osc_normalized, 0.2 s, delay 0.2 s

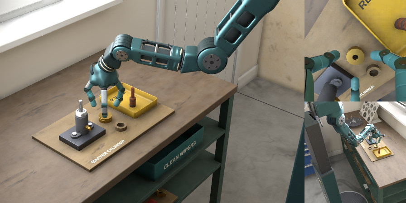R 554 150 66, 0 0 -100, -100 1 0, 68, tips 0 -42 153, 36 21 152, -37 21 152. Base. Camera -173 1355 979, 35 -77 -54, -90 -43 2

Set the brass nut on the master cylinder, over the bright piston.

[-0.002, -0.002, -0.091, -0.001, -0.001, 0.046, 0.44, 0.000, 0.025, 0.000, -0.029, -0.016, 0.000, 0.029, -0.016, 0.000, 0.000, 0.000, 0.000]
